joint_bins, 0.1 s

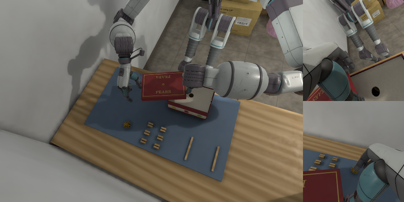R joints 47 38 -33 120 37 -76 51, 667 -104 170, 2 34 -94, 100 4 3, 49, tips 21 11 153, 22 105 154, 8 54 93. L joints 77 49 -67 118 106 -91 -93, 479 120 174, 10 -12 -99, 92 40 5, 75, tips 22 -10 153, 30 -106 155, 6 -106 155. Torso joints 510. Base. Camera 930 300 965, -30 -34 -89, -55 83 -13

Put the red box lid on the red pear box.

125 122 124 136 112 116 143 115 128 128 128 128 128 128 128 128 128 128 134 128 126 130 119 112 163 127 128 128 128 128 128 129 128 127 129 128 128 128
